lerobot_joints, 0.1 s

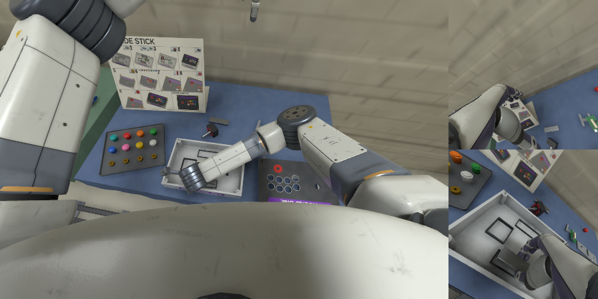R joints 61 2 -113 103 33 -91 126, 339 77 68, -17 4 -98, 96 -20 -18, 25, tips 15 27 124, 24 67 126, 6 67 125, -10 42 56, -22 41 51. L joints 102 -2 -70 66 58 -97 62, 620 -93 542, 0 0 -100, -100 0 0, 96, tips 15 12 123, 21 -106 124, 4 -106 125, -13 -107 122, -28 -104 102. Torso joints 777. Base. Head -3 62. Camera 115 -3 730, 47 -2 -88, -5 -100 0
{"right_j1.pos": 61.3, "right_j2.pos": 1.7, "right_j3.pos": -113.1, "right_j4.pos": 102.7, "right_j5.pos": 33.3, "right_j6.pos": -91.2, "right_j7.pos": 125.9, "right_grip.pos": 26, "right_thumb_x.pos": 14.6, "right_thumb_y.pos": 27.3, "right_thumb_z.pos": 124.4, "right_index_x.pos": 23.7, "right_index_y.pos": 66.7, "right_index_z.pos": 125.7, "right_middle_x.pos": 6.2, "right_middle_y.pos": 66.9, "right_middle_z.pos": 125.5, "right_ring_x.pos": -10.4, "right_ring_y.pos": 41.9, "right_ring_z.pos": 55.9, "right_little_x.pos": -22.1, "right_little_y.pos": 41.5, "right_little_z.pos": 50.8, "left_j1.pos": 101.8, "left_j2.pos": -2.1, "left_j3.pos": -70.0, "left_j4.pos": 66.2, "left_j5.pos": 58.4, "left_j6.pos": -97.2, "left_j7.pos": 61.8, "left_grip.pos": 100, "left_thumb_x.pos": 15.1, "left_thumb_y.pos": 12.0, "left_thumb_z.pos": 123.1, "left_index_x.pos": 21.1, "left_index_y.pos": -105.7, "left_index_z.pos": 124.2, "left_middle_x.pos": 4.0, "left_middle_y.pos": -106.2, "left_middle_z.pos": 125.3, "left_ring_x.pos": -12.5, "left_ring_y.pos": -106.9, "left_ring_z.pos": 121.5, "left_little_x.pos": -28.1, "left_little_y.pos": -104.4, "left_little_z.pos": 102.2, "t1.pos": 777.3, "forward.pos": 0.0, "left.pos": 0.0, "turn_left.pos": 0.0, "pan.pos": -2.9, "tilt.pos": 61.9}

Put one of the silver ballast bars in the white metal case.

{"right_j1.pos": 61.1, "right_j2.pos": 0.4, "right_j3.pos": -113.3, "right_j4.pos": 100.6, "right_j5.pos": 34.8, "right_j6.pos": -92.0, "right_j7.pos": 124.1, "right_grip.pos": 10, "right_thumb_x.pos": 16.9, "right_thumb_y.pos": 50.5, "right_thumb_z.pos": 117.3, "right_index_x.pos": 22.3, "right_index_y.pos": 54.7, "right_index_z.pos": 122.5, "right_middle_x.pos": 5.3, "right_middle_y.pos": 55.6, "right_middle_z.pos": 121.3, "right_ring_x.pos": -10.6, "right_ring_y.pos": 42.1, "right_ring_z.pos": 55.7, "right_little_x.pos": -21.8, "right_little_y.pos": 41.4, "right_little_z.pos": 50.7, "left_j1.pos": 101.8, "left_j2.pos": -2.0, "left_j3.pos": -70.0, "left_j4.pos": 66.3, "left_j5.pos": 58.4, "left_j6.pos": -97.2, "left_j7.pos": 61.8, "left_grip.pos": 100, "left_thumb_x.pos": 15.1, "left_thumb_y.pos": 12.0, "left_thumb_z.pos": 123.1, "left_index_x.pos": 21.1, "left_index_y.pos": -105.7, "left_index_z.pos": 124.2, "left_middle_x.pos": 4.0, "left_middle_y.pos": -106.2, "left_middle_z.pos": 125.3, "left_ring_x.pos": -12.5, "left_ring_y.pos": -106.9, "left_ring_z.pos": 121.5, "left_little_x.pos": -28.1, "left_little_y.pos": -104.4, "left_little_z.pos": 102.2, "t1.pos": 777.4, "forward.pos": 0.0, "left.pos": -0.1, "turn_left.pos": 0.0, "pan.pos": -2.9, "tilt.pos": 61.9}
